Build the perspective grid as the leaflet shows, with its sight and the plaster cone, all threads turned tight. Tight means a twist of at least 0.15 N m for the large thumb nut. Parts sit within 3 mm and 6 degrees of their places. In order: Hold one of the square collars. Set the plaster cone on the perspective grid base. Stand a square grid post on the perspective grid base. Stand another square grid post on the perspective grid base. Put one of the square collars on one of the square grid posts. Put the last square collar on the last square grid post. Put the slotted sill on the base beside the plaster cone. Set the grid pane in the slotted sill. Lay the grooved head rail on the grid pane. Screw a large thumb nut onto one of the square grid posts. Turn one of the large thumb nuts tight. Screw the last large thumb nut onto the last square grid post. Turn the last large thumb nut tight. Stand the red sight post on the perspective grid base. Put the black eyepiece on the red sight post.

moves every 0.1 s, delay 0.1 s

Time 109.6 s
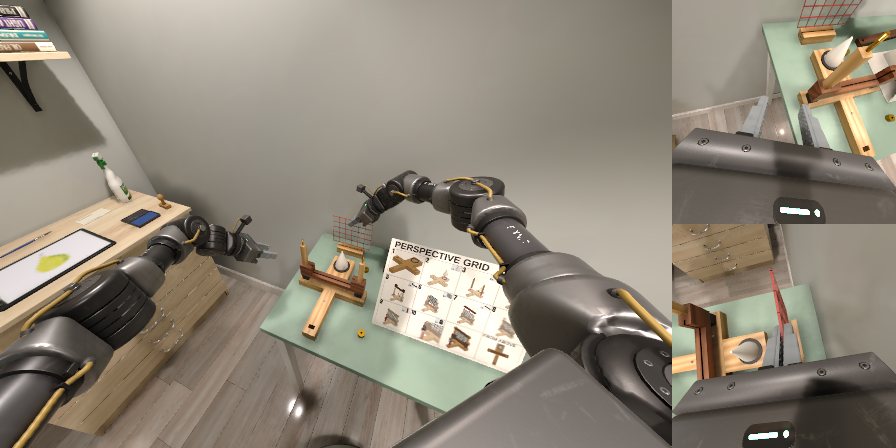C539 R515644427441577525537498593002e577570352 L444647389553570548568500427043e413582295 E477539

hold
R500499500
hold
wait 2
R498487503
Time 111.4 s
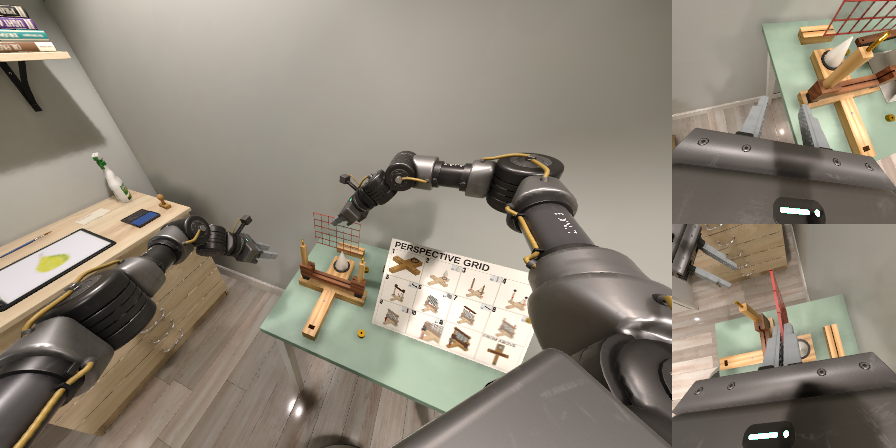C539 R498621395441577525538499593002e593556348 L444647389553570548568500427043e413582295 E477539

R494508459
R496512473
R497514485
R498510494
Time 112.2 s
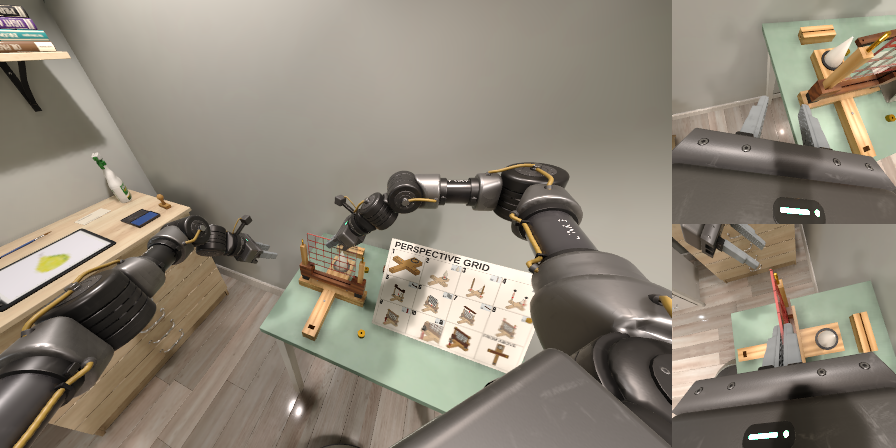C539 R495626377440576524537500593002e596560347 L444647389553570548568500427043e413582295 E477539

R500504500
R501509500
R501510500
R501507500
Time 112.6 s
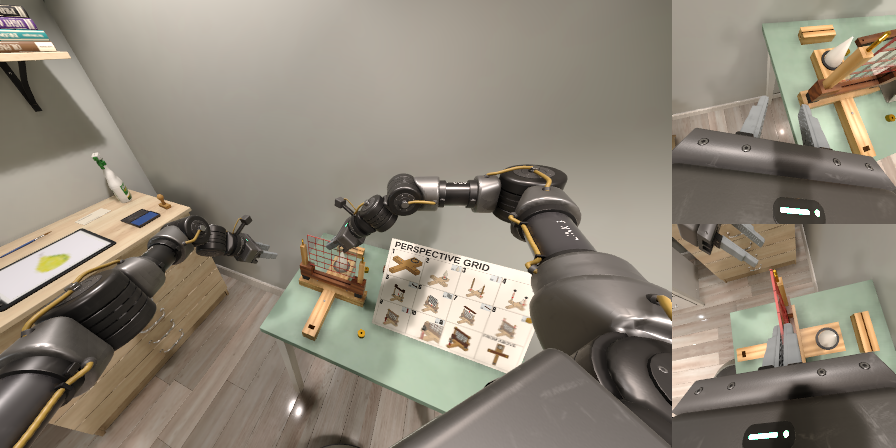C539 R496628377440577524537500593002e596561347 L444647389553570548568500427043e413582295 E477539

R500503500
R500501499
hold
hold
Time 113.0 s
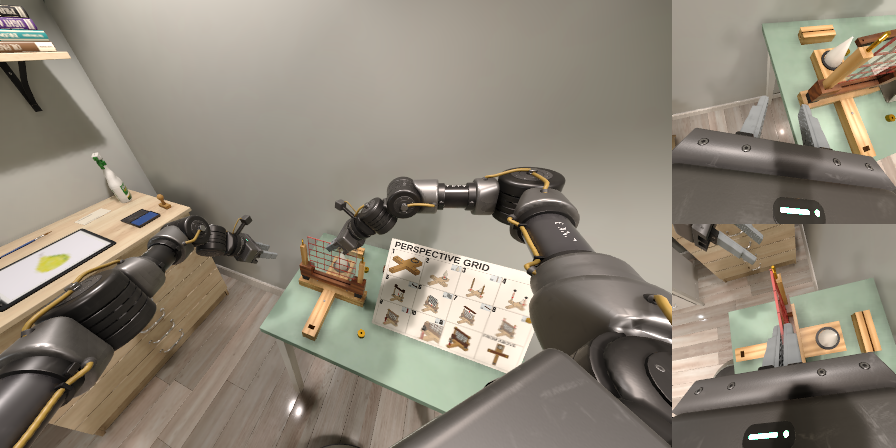C539 R496630377440576524537500593002e596562347 L444647389553570548568500427043e413582295 E477539

hold
R500509500e496501501
R500519500
R500521500
R500517500
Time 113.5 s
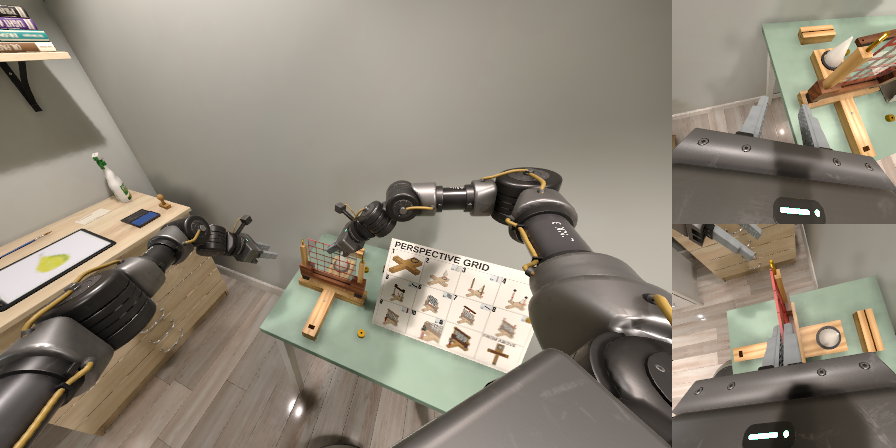C539 R495634378440576524537500593002e595563347 L444647389553570548568500427043e413582295 E477539

R500513500
R500511499
R500506499500500499500
hold
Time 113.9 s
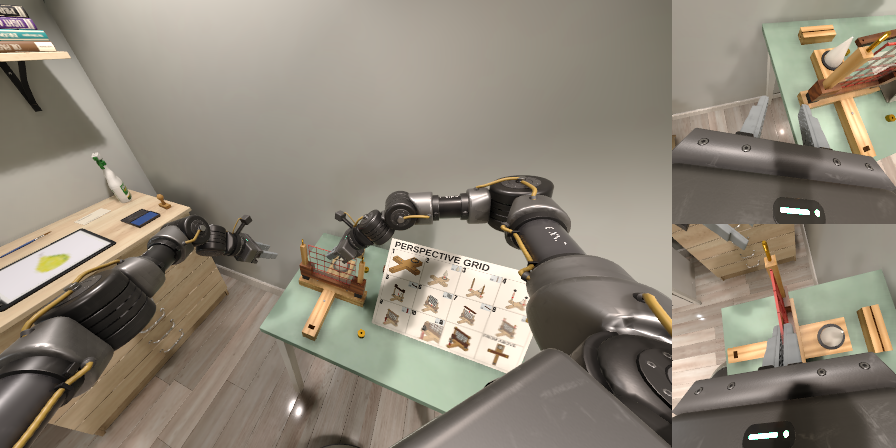C539 R495640378440576524537500593002e595567347 L444647389553570548568500427043e413582295 E477539

hold
R500501500
R500501500500500500517
hold
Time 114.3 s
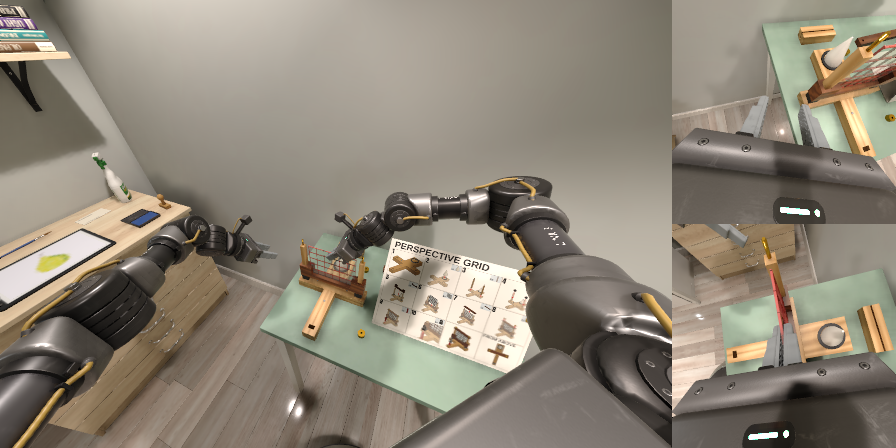C539 R496640378441577524537500593002e594567347 L444647389553570548568500427043e413582295 E477539

hold
hold
hold
hold
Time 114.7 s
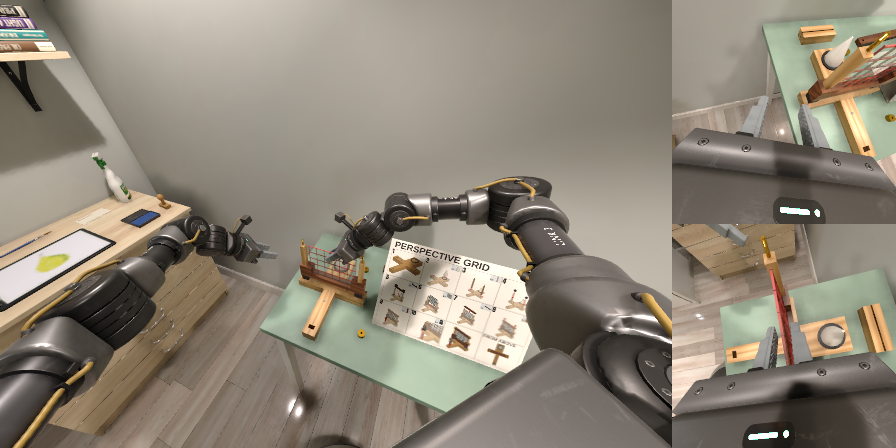C539 R496641377441577524537500593019e594567347 L444647389553570548568500427043e413582295 E477539

hold
R499486500
R500473501499500499500
R506464506498499496500
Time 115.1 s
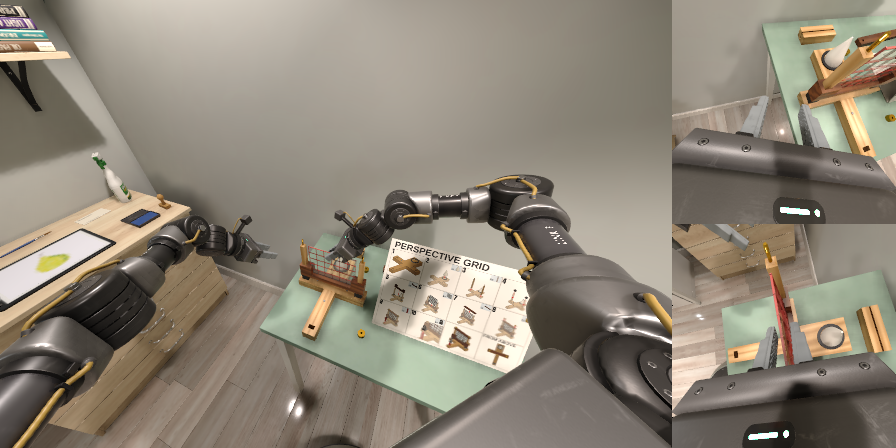C539 R495637378441577524537500593019e594566347 L444647389553570548568500427043e413582295 E477539

R515465513498498493535
R528476523498498491500
R539490531497498491500
R547502532497499492500
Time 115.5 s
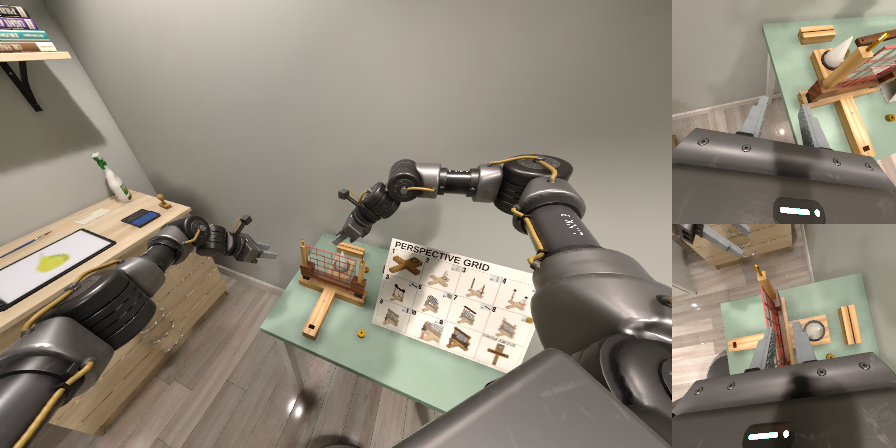C539 R504625385448583520535499594032e595556348 L445647389553570549568500427043e413582295 E477539

R549506529497499493500e509491496
R551509524498498493500 Le500499501
R552510521498498493500
R552514517498499493500
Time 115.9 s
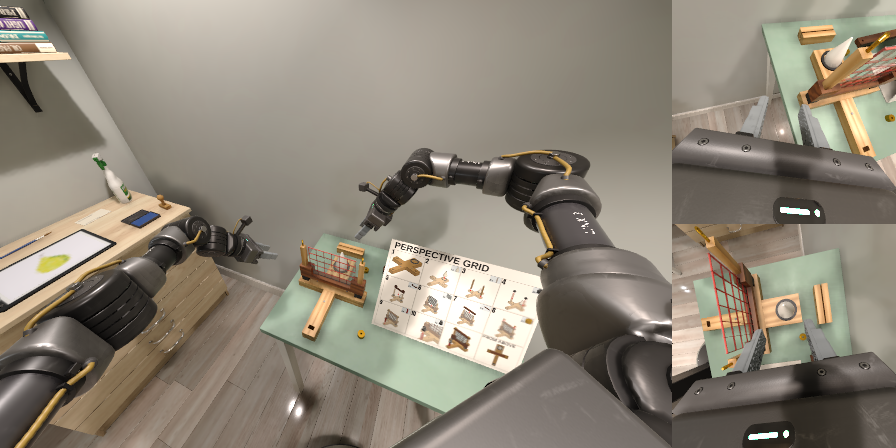C539 R524629396456589516532499595054e599553346 L444647389553570548568500427043e413582295 E477539

R553515515498499494500
R554519511498499494500
R554521507498499494500
R552523503498499494500
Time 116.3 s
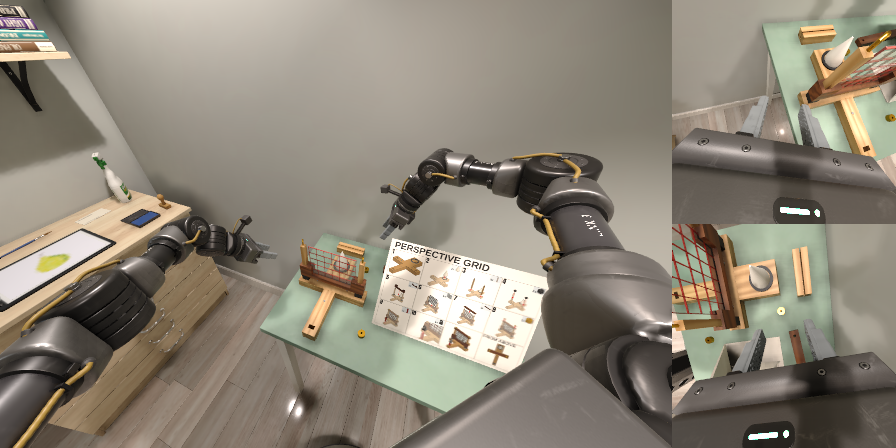C539 R546635402464592512531500595054e603554344 L444647389553570548568500427043e412582295 E477539

R551526499498498493500
R548530495498498493500
R544533491498499494500
R540538486498499495500
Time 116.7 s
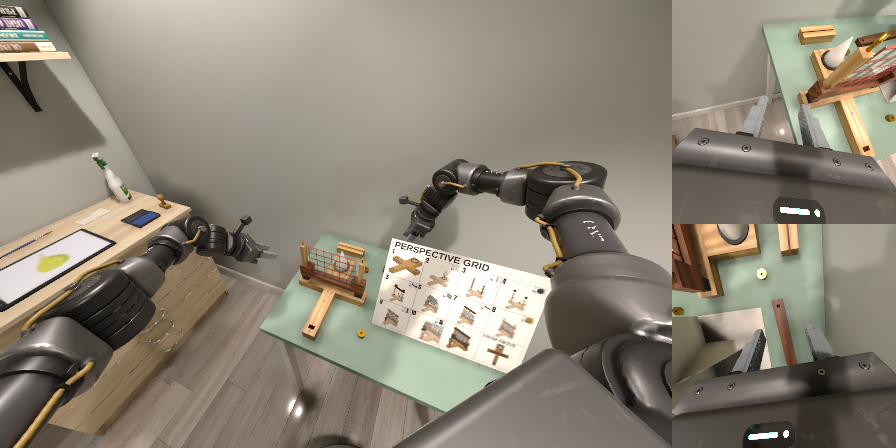C539 R567647401472596508528500596054e607557342 L444647389553570548568500427043e413582295 E477539

R534541483e513515490
R525542483e511515492
R515539485e507517494
R507531489
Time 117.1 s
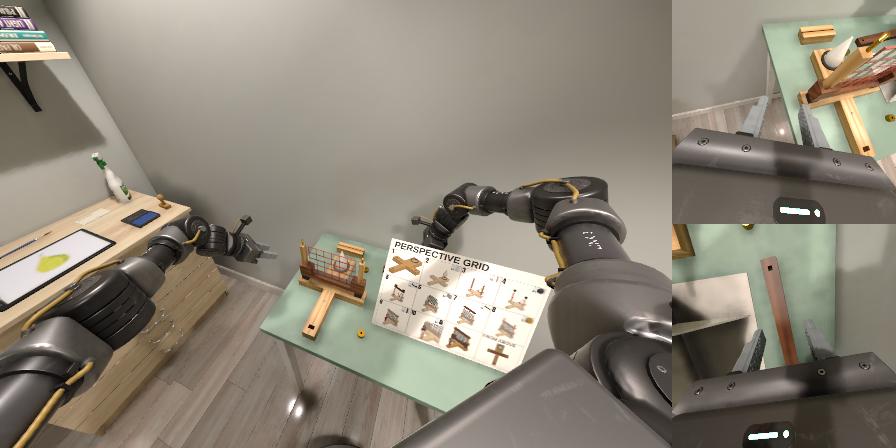C539 R579664395475597507527500596054e612563339 L444647389553570548568500427043e412582295 E477539

R502522494
R499511498
hold
hold
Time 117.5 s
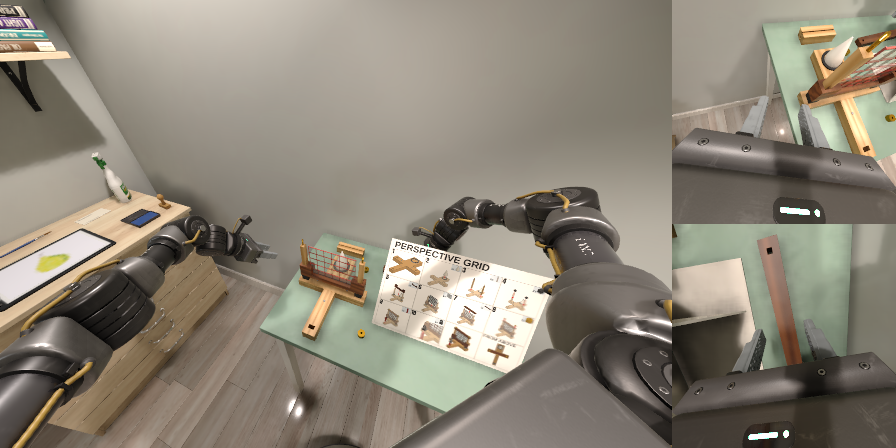C539 R581672393475597507527500596054e612568338 L444647389553570548568500427043e412582295 E477539

hold
hold
R498512501
R497523501
R496529501
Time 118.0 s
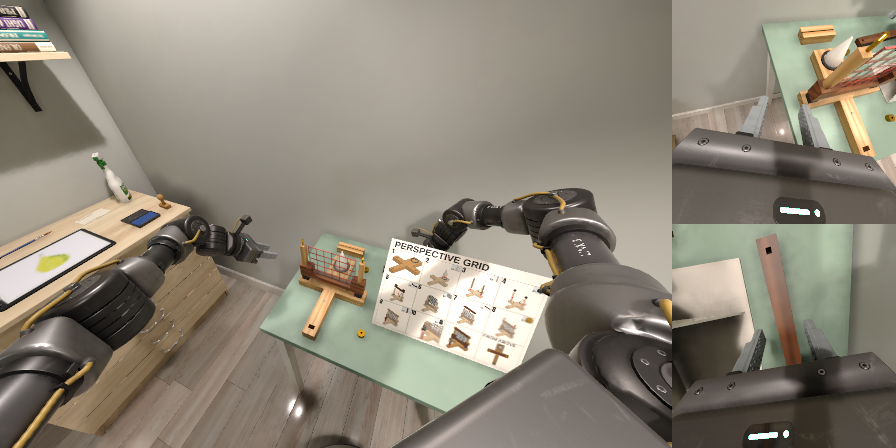C539 R580675393475597507527500596054e611569338 L444647389553570548568500427043e412582295 E477539

R496526501
R497520500
R499513500
R499506500
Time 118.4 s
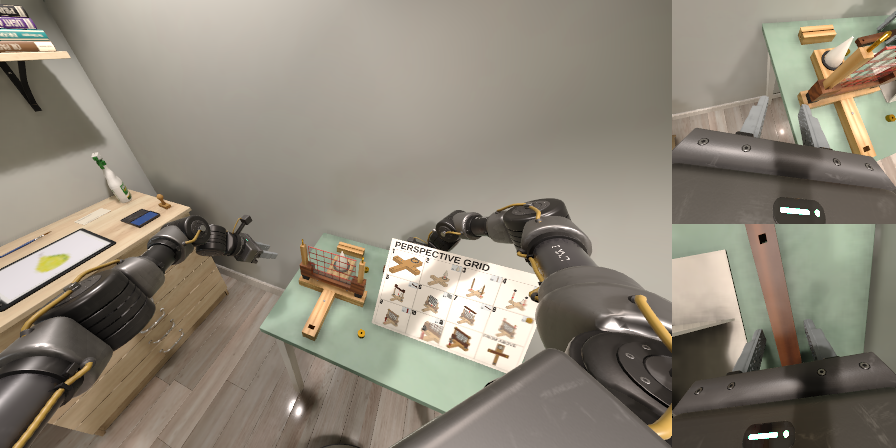C539 R579685393475597507527500596054e606576340 L444647389553570548568500427043e412582295 E477539

hold
R500500500
R500500500500500500460
R500500500500500500460
R500499500500500500460
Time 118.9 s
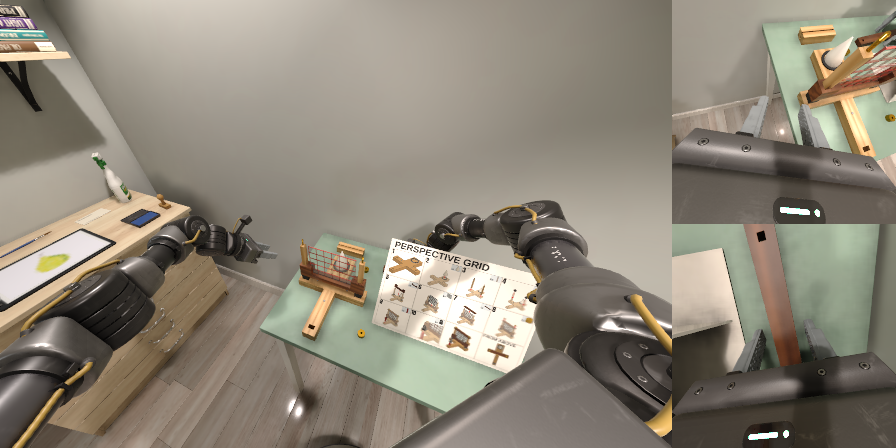C539 R579686393475597507527500596054e605578340 L444647389553570548568500427043e412582295 E477539

R500499500500500500460
R500500500500500500462
hold
R500499500
R500493500
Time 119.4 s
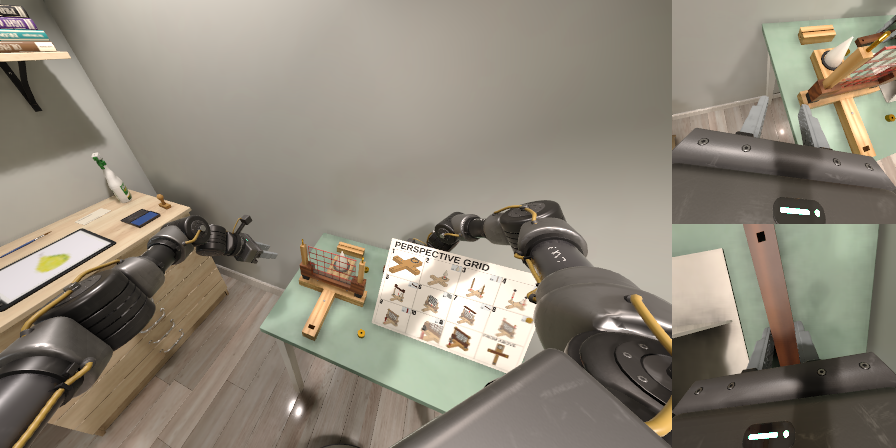C539 R579686394475597507527500596029e605578340 L444647389553570548568500427043e412582295 E477539

R500486500
R500480500
R499477499
R500479499
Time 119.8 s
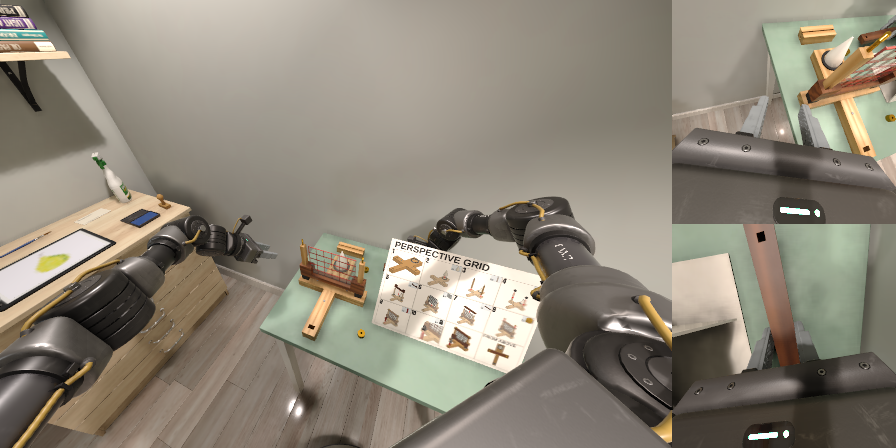C539 R579681393475597507527500596029e607574339 L444647389553570548568500427043e412582295 E477539

R500484500
R500492500
hold
hold
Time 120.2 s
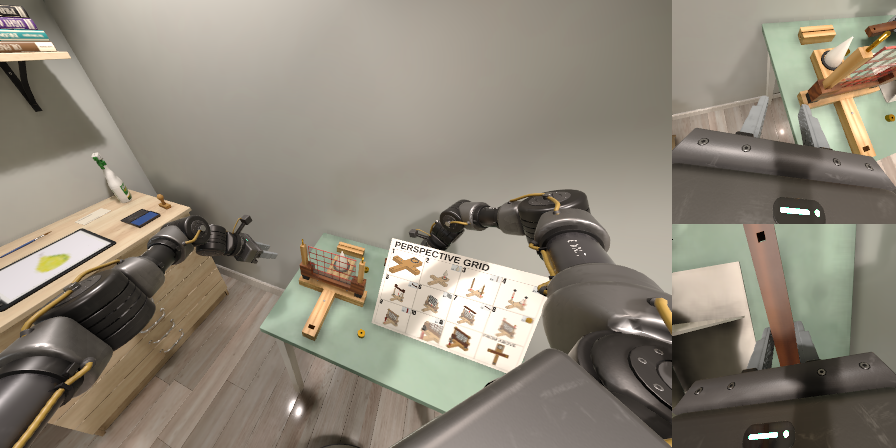C539 R579674393475597507527500596029e610570339 L444647389553570548568500427043e412582295 E477539

hold
R498485502
R496469505500501500500
R493455510501502500500
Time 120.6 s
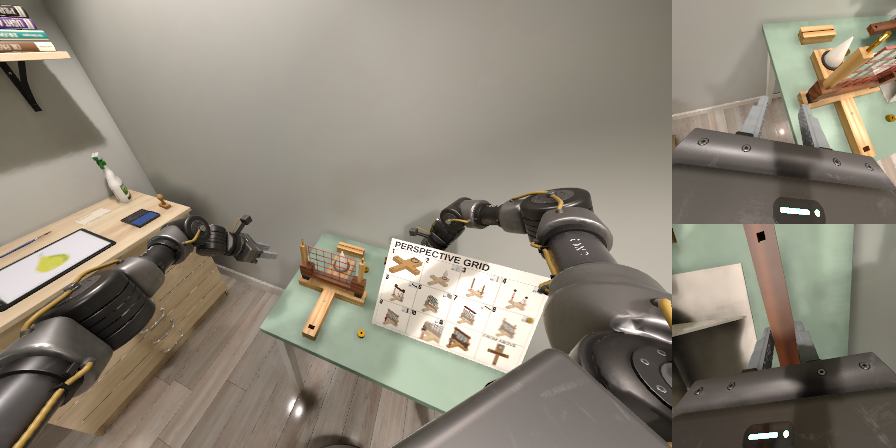C539 R578671394475597507528500596029e610569339 L444647389553570548568500427043e412582295 E477539

R489449512500502500500
R483446513
R478447514500501500500
R473450513500501500500
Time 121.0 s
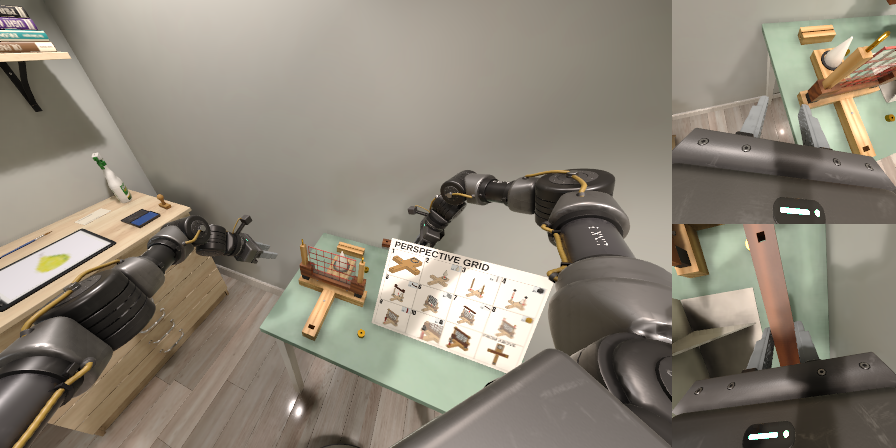C539 R573650399475596508530500595029e611559339 L444647389553570548568500427043e412582295 E477539

R468453511500502500500
R463455508
R459459505500501500500e475476511
R455463501499501500500
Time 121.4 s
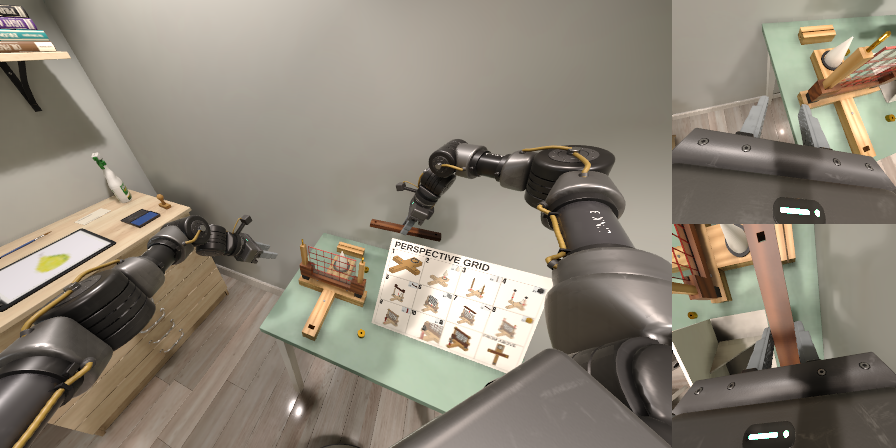C539 R559631403475596509532499595029e605550343 L444647389553570548568500427043e412582295 E477539

R452467498500502500500
R451473493
R448476490500501500500
R448482485
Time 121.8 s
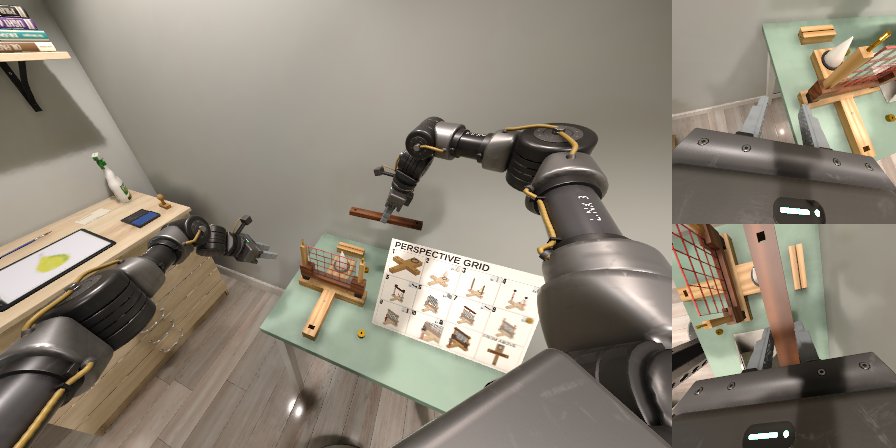C539 R540618401476597509534499594029e595542346 L444647389553570548568500427043e413582295 E477539

R446486482500501500500
R447491477500502500500
R448496474
R451503470
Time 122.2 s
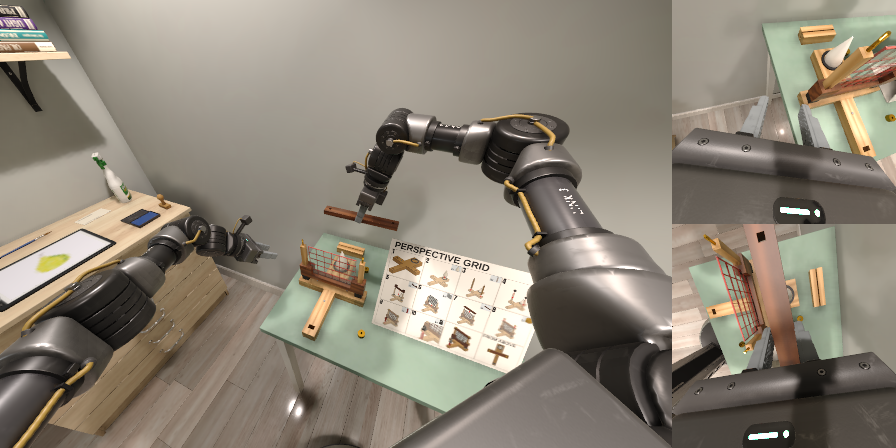C539 R518613393476597510536499593029e584539349 L444647389553570548568500427043e413582295 E477539

R454509468
R463519469e479508505
R473525474
R484526482
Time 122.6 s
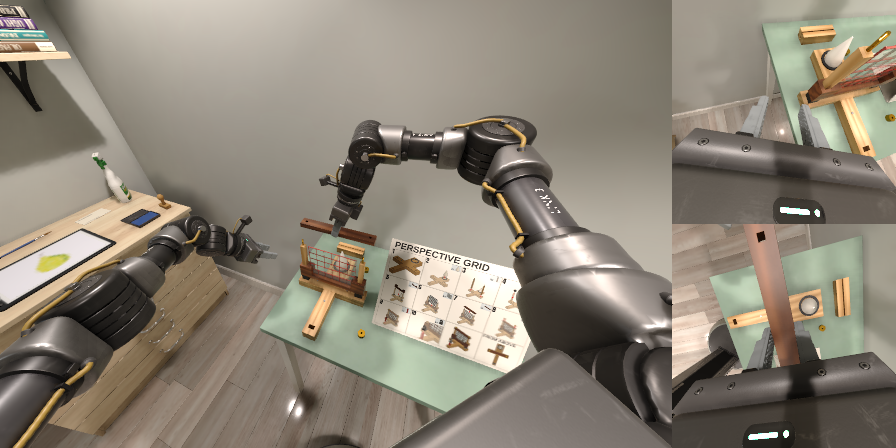C539 R500618381476597510536499593029e573541352 L444647389553570548568500427043e413582295 E477539

R493521491500501501500
R498512497
R500504499
hold
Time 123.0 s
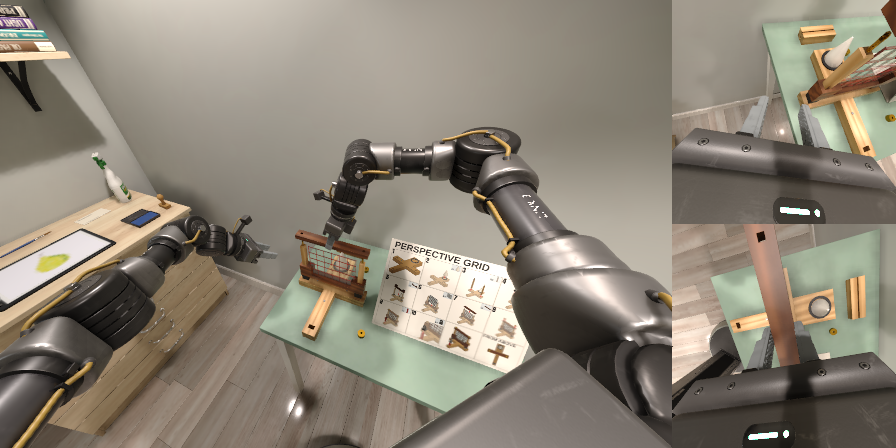C539 R497626377476597510537500593029e571546353 L444647389553570548568500427043e412582295 E477539

hold
hold
hold
R500505500500499500500
R500510499
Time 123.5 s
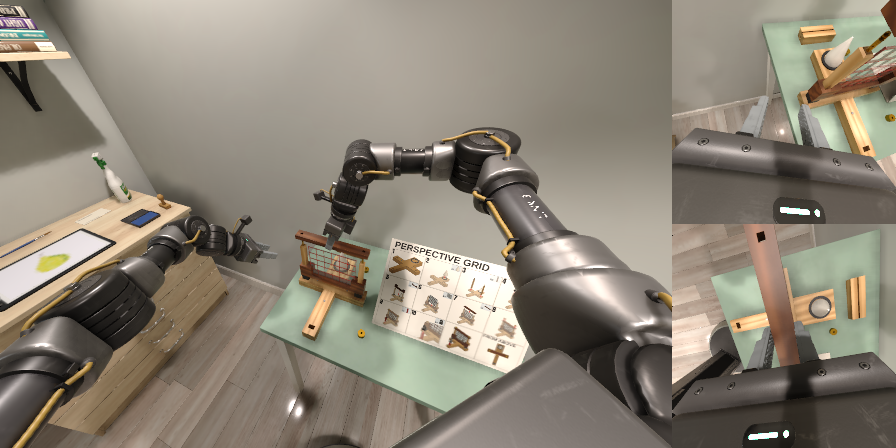C539 R497626377476597510537500593029e571546353 L444647389553570548568500427043e412582295 E477539

R500512499
R500510500
R500510500
R499510499
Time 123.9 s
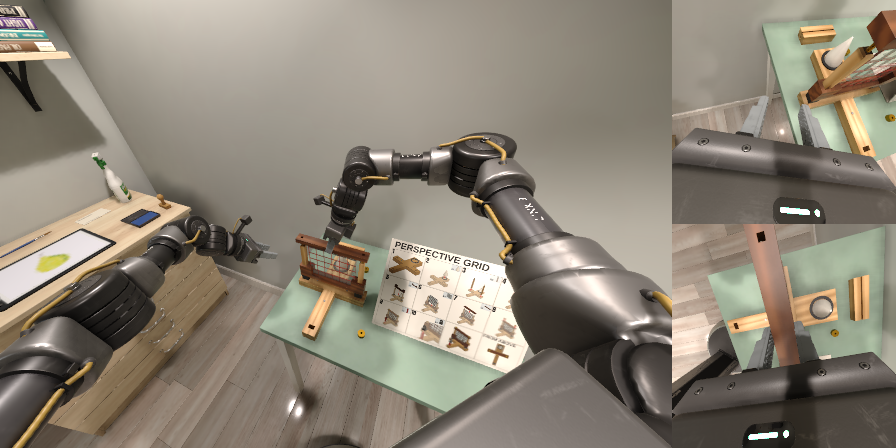C539 R497630377476597510536500593029e571549353 L444647389553570548568500427043e412582295 E477539

R499509499
R500508500
hold
hold
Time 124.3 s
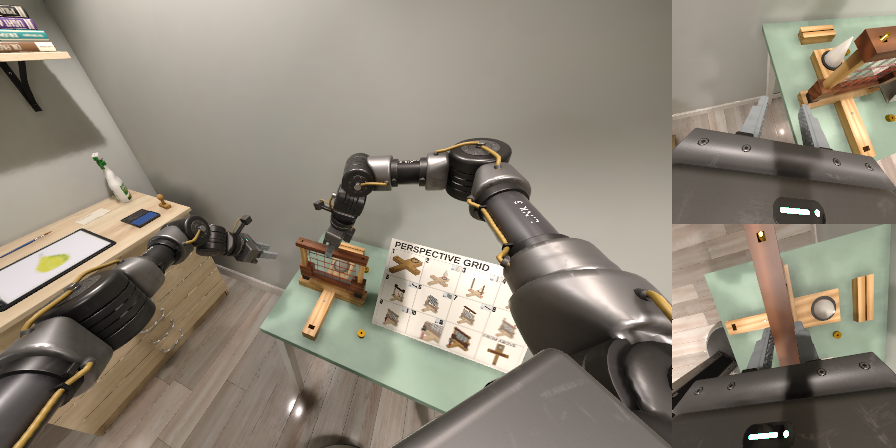C539 R497634377476597510536500593029e570551353 L444647389553570548568500427043e412582295 E477539

hold
R500501500500501500517
hold
hold
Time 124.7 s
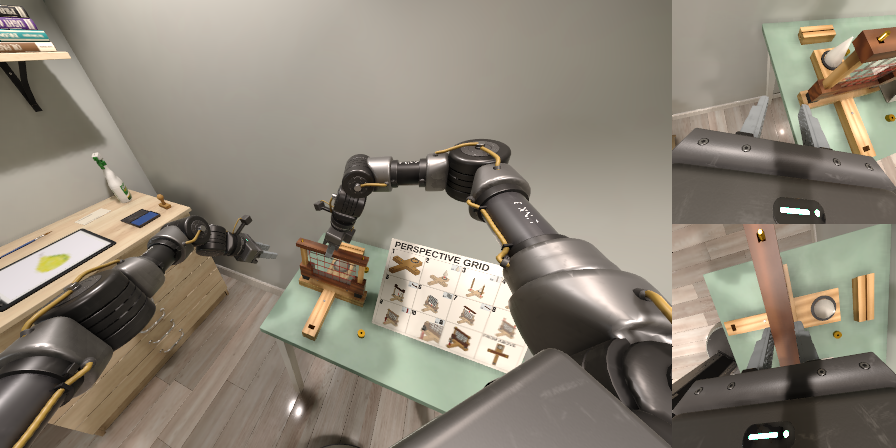C539 R497634377476597510537500593029e570551354 L444647389553570548568500427043e412582295 E477539

hold
hold
hold
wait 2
R502487499 L497499499500496500500
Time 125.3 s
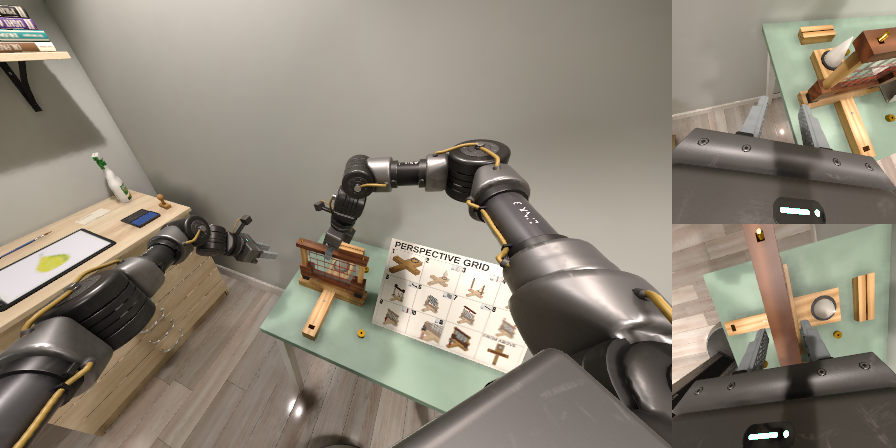C539 R497635377476597510537500593046e570551354 L444647389553570548568500427043e412582295 E477539

R504474500 L492498498499492500500
R506463505 L480494494499488500500
R508462513500499500503 L470489489500485500500
R514475529 L462487486500483500500
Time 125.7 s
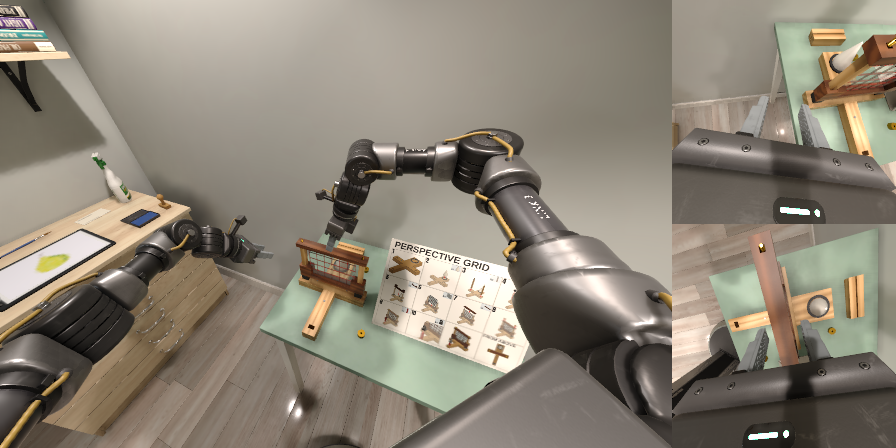C539 R499624378475596510537500593046e572546353 L439645387546571554577499436043e404586290 E477539

R519491542499500499500 L461487486500483500500
R525506547498501497500 L469489490500485500500
R528514546498500495500 L477492494501488500500
R532523540498500494500 L486496496501490500500
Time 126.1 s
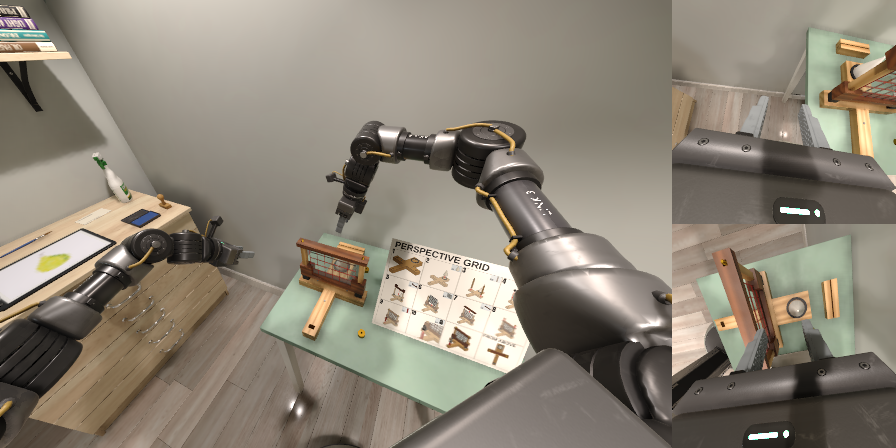C539 R508621395478597508537501593049e571543353 L425640382532570563590499456043e388591279 E477539

R532529533499500494500 L493498498501493500500
R532536523499500494500
R531543514498500494500 L500500500
R528548504498501494500
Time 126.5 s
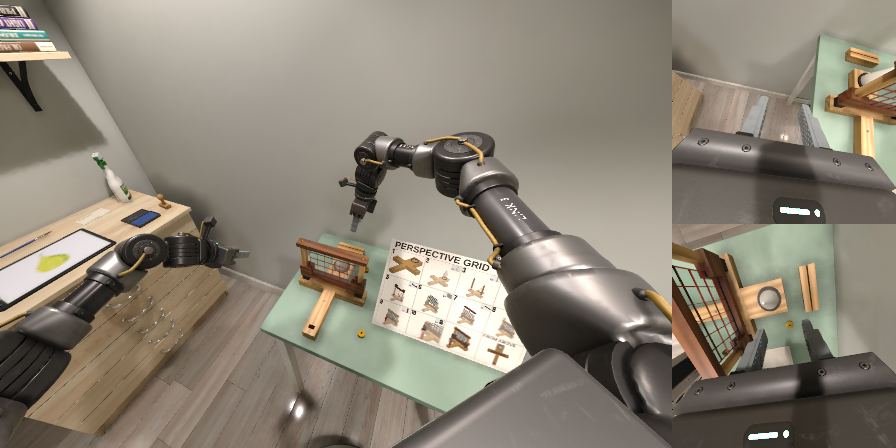C539 R521634408486599505537500593049e563549354 L422639381527570567593500463043e385593276 E477539

R523550496499500494500 L500500500
R519550490499500495500
R515549486499500496500
R510547486499500496500
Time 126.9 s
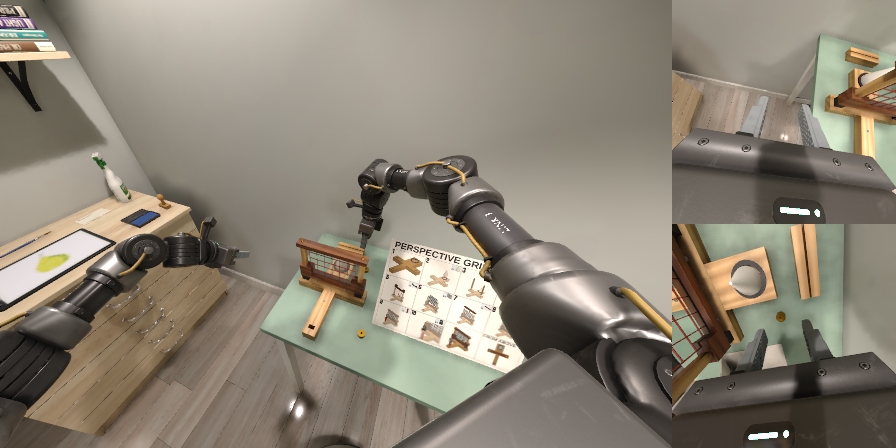C539 R530654406494600502537500593049e562560354 L422639381527570567593500463043e385593276 E477539

R507542487499500496500
R503533491499500496500
R502522495499500497500
R500511497
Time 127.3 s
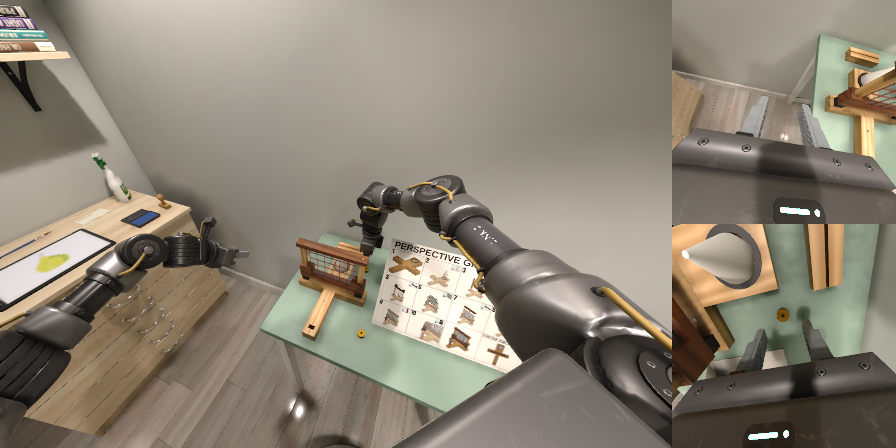C539 R532671401499600501537500593049e560571353 L422639381527570567593500463043e385593276 E477539

hold
hold
hold
hold
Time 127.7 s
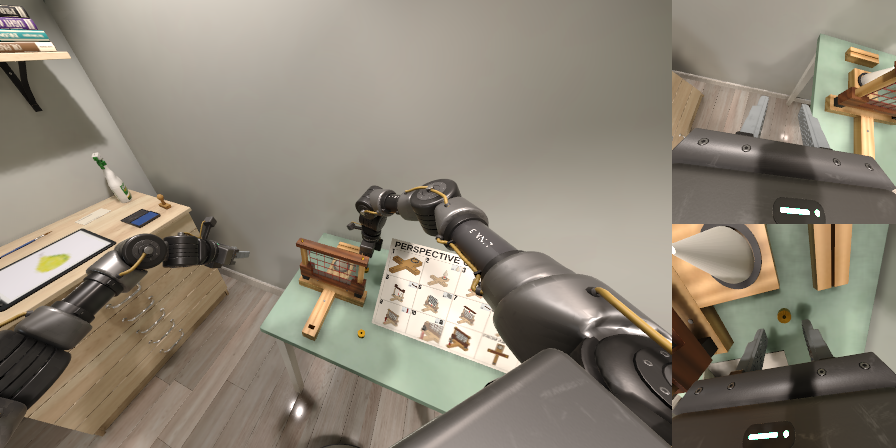C539 R532672401500600500537500593049e558573353 L422639381527570567593500463043e385593276 E477539

R500500500
hold
R500506500
R500517500
R500526500
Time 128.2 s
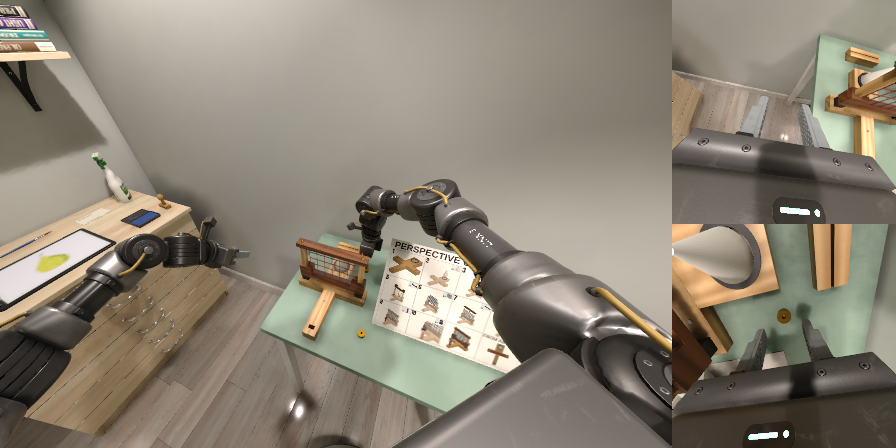C539 R533673401500600500537500593049e558574353 L422639381527570567593500463043e385593276 E477539

R500528500
R500524500
R500517500
R500509500
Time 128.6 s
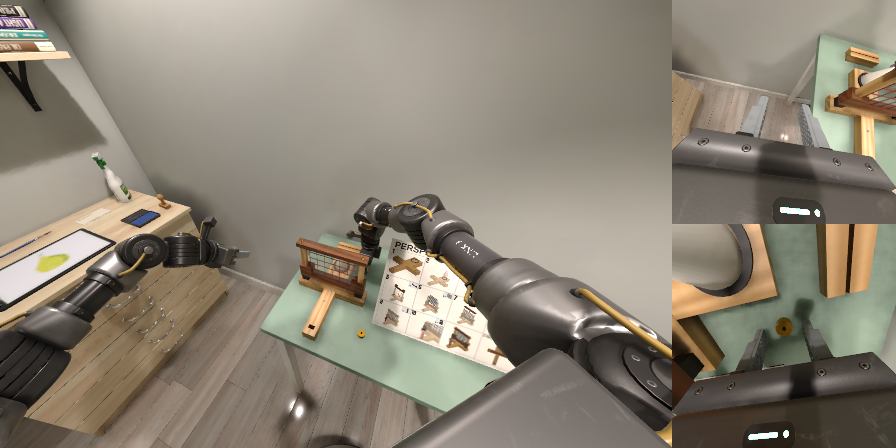C539 R533684401500600500537500593049e552582350 L422639381527570567593500463043e385593276 E477539

R500504500
hold
hold
R500500500500500500460
